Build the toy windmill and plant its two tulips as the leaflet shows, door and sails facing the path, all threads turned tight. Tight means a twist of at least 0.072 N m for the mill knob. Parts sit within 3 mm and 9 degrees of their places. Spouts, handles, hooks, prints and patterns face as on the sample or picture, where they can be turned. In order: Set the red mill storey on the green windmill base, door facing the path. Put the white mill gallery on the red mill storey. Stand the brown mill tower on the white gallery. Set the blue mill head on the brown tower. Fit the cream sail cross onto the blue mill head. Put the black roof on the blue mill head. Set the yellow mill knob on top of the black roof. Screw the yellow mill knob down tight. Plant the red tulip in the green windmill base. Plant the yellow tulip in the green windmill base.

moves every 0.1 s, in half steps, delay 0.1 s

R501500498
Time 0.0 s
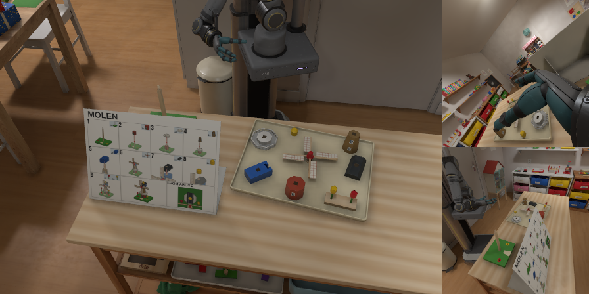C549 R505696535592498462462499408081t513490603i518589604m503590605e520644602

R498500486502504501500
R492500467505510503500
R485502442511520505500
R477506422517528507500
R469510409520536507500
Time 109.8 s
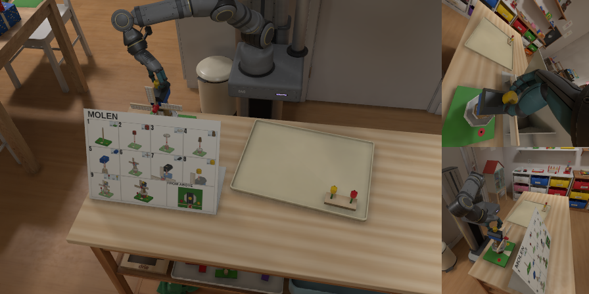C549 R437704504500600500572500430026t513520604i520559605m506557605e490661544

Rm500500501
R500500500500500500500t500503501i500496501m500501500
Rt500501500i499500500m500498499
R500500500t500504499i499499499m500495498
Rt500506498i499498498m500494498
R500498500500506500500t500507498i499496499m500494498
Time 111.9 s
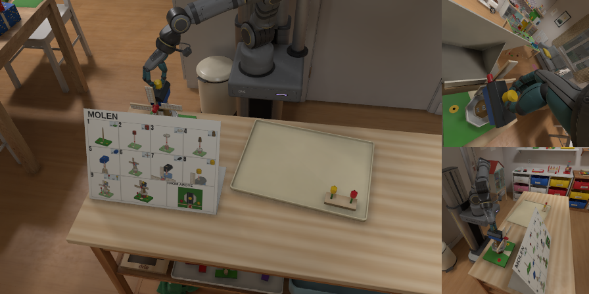C549 R437704504501600500406501466018t513524604i520556605m505553606e533651545

R500498497502618501500
R500498497502618501500e462604409
R500500497503614500500
R498500499503598500500
R498500499503578500500t501506499i499496499m500497499
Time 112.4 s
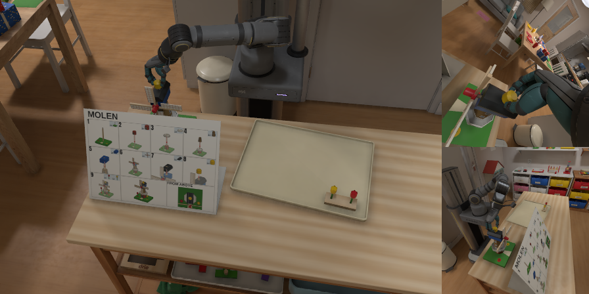C549 R438704504500600499416501555018t512524604i520555605m505553605e532674522

R499500502503556500500t501501500i500499500m500499500
R499500502501534498500t500499500i500501500m500501500
R499498502501502498500i500502500m500502500
R498498499501470498500t501500500i500503500m500503500
R498498499501430498500t501499500i500504500m500503500e563476515
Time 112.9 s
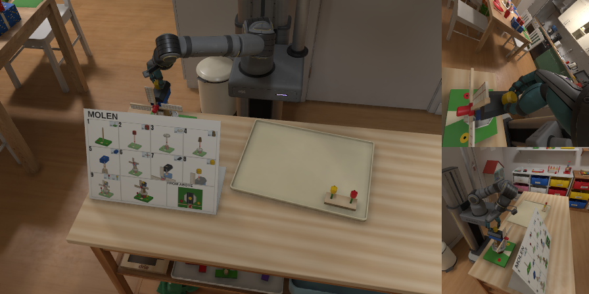C549 R438704504500600500444500583022t511520605i520556605m505553606e522679518

R500500500500402500500t501496500i500505500m500507500
R500500503500388500500i500503500
R500500503500384500500
R497500500500382500500t501500500
R498500499500382500500t500501500e491394609
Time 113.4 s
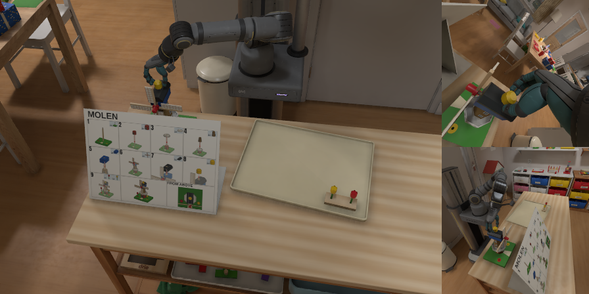C549 R438704504501600500403501525032t512517605i520561605m505561606e536667527

R498500499500382503500
R497500500499384502500
R497502500500388500500
R497500500500390500500e406462590
R498494499499388502500
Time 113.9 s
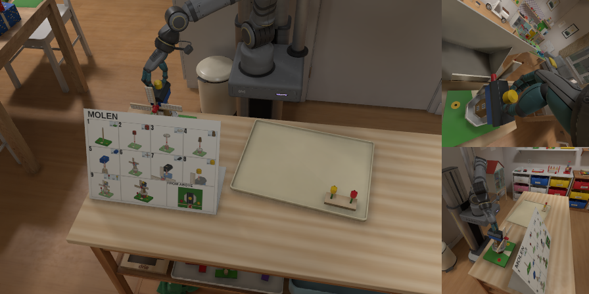C549 R438705504501600501422501438031t513518605i520561605m505561606e525645555

R500492497499386502500
R497496498497382500500
R497500498498382499500
R498502499500382497500
R500502500500384497500e409564442
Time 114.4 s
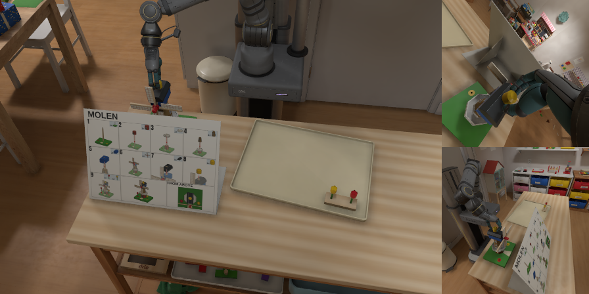C549 R437704504499600501500501400031t512518605i520561605m505561606e509648553

R500504500500398497500
R500504500500416497500t500504500i500497500m500496500
R500502500501440498500t500506500i500495500m500494500
R500500500501460498500t500506500i500495500m500494500
R500500500500480500500t500505500i500497500
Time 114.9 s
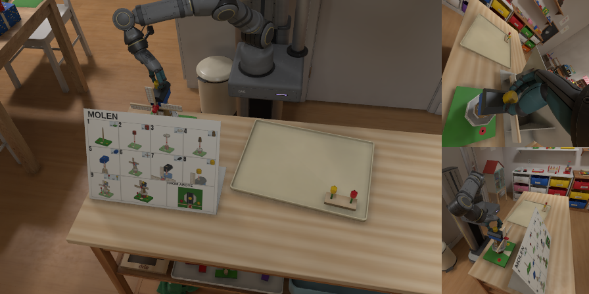C549 R437704504500600500569500427025t513521605i520558605m505558606e491660544

R499500502500492500500t500505500i500501500m500500499
R499500502t500503499i500498500m500497499
Rt501507498i499495499m500494498
Rt501509497i499492498m500492497
R500500500500502500500
R500500500500514500500
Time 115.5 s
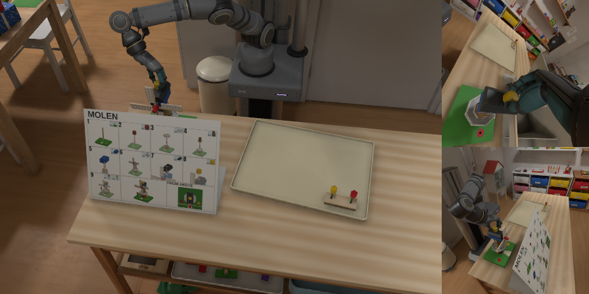C549 R437704504500600500575500434019t513525604i520556605m505556605e489662544

R500500500500534500500m500494498
R500498500500566500500
R500498500500594500500e576442525
R500498500500610500500
R500500500500616500500i499495499m500496499
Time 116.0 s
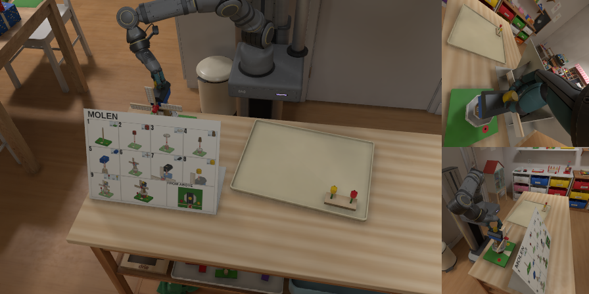C549 R437704504500600500547500412019t513525604i521556605m505555605e497655546

R500500500500618500500t500510497m500495499
R500500500502618501500
R499500502502616501500e566470562
R497502500502614501500e565486526
R497502500499614502500e580510464
